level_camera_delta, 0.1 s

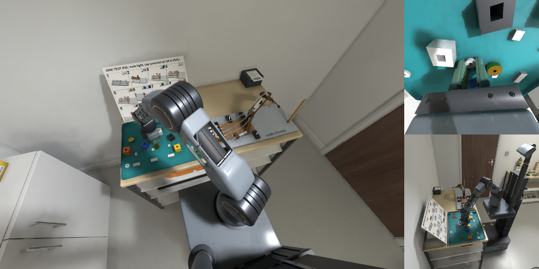R -253 661 423, 0 100 0, 58 0 -82, 19. Base. Camera 682, 0 82 57, 100 0 0

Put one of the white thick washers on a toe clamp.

R508460501500505500482
